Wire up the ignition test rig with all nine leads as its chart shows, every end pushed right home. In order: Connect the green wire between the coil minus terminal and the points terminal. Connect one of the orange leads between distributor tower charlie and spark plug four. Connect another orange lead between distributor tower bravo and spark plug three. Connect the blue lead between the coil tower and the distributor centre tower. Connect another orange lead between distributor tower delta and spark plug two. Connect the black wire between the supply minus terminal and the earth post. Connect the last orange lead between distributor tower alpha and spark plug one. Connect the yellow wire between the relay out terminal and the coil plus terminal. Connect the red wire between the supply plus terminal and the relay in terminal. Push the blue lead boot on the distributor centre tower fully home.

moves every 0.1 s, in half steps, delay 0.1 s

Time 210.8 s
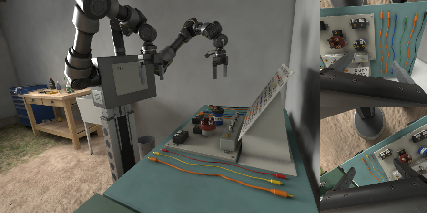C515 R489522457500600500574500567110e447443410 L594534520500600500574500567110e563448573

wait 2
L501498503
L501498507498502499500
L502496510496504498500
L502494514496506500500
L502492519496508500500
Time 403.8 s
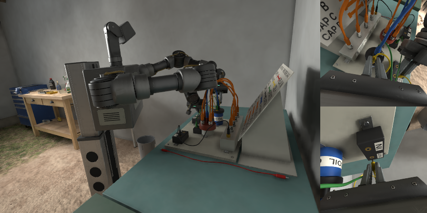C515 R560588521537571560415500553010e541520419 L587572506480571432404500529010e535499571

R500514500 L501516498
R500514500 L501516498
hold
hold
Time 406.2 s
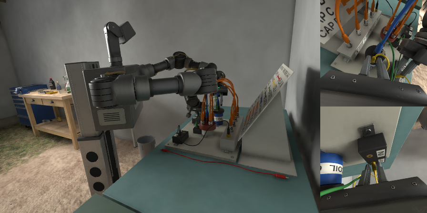C515 R560591520537570560415500553018e541522418 L587574507479571432404500529018e535501571

R457440474e501450483 L511444534
R453422478e497436488 L509438533
R457408483e492420494 L507438527
R468394488e486410496 L505442518
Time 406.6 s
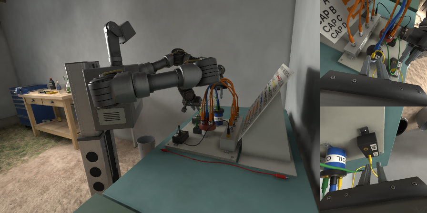C515 R552579515538570561415500553018e542512415 L589563513479571432404500529018e533494572

R482384492497498501500e482406492 L500442509503500499500
R496382485497496503500e478408481 L492438499504498500500
R504382473494492504500 L485430493507496499500
R509384456489488506500 L475420487511492496500
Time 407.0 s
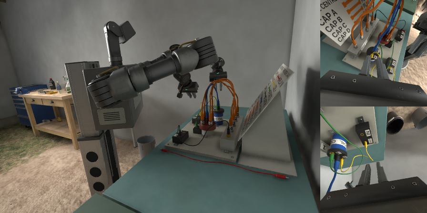C515 R548557512536571560414500552018e538494412 L589551516480572433404500528018e530487572

R510392443485484509500 L466414482515490496500
R516402426481478509500 L455412477520486496500e456432504
R520418412479474508500 L450420475521484497500
R526436400476470509500 L443436472523484497500
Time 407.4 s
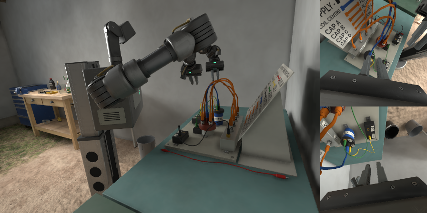C515 R550534501526578556409501542018e533479401 L582534513487578439402500521018e522474573

R528452390474468508500e468454446 L437450469525482498500
R531464380473466507500 L430462466528480497500
R530472375472464505500 L427470467529478498500
R528478385473466505500 L433478469525480498500
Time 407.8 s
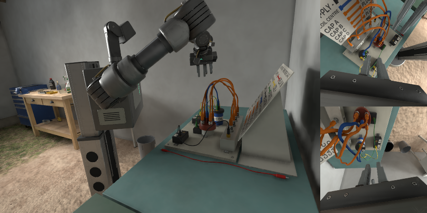C515 R556523479511588546402502521018e527469389 L570523506496588453400499508018e513462573

R525482402476472504500 L444482474520484500500
R522488429483480503500e471460506 L461488484515488500500
R514494454488488501500e472464509 L476492491511492501500
R509498476493494501500e481478507 L487496494
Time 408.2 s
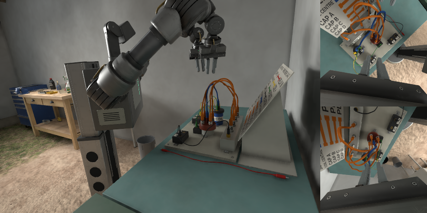C515 R561519459500594533400500501018e521462387 L558519501502594467400500495018e507454569

hold
L500500500
hold
R500500500
